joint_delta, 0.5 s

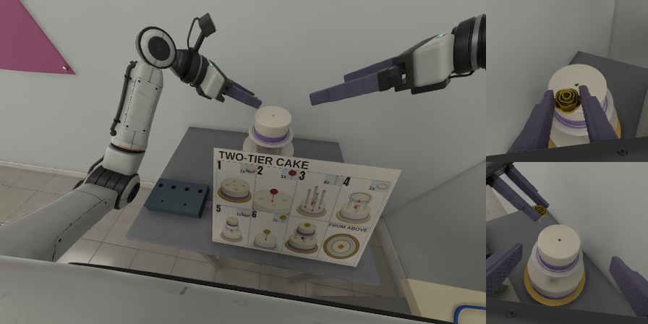R joints 89 63 -65 115 -86 60 7, 524 -147 374, 54 58 -61, 73 -68 0, 128. L joints 51 16 -20 98 61 -87 163, 588 38 296, 42 -69 -58, -85 -52 0, 36. Torso joints 384. Base. Camera 146 10 548, 63 8 -77, 13 -99 0

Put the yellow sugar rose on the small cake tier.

R500500500500501500499500 L546419450397468545466497 B500500500
